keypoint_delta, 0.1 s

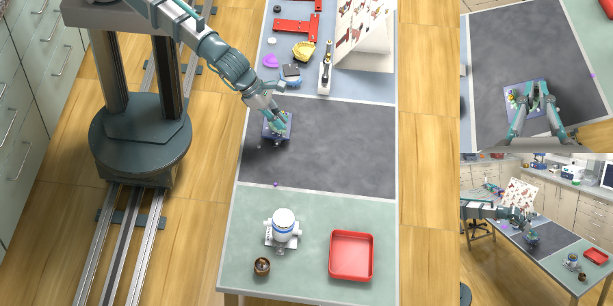R 129 1426 1174, 59 77 -23, -36 0 -93, 10. Base. Camera 2367, -1 80 60, 100 1 0

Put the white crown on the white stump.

R500504500499500496502500504
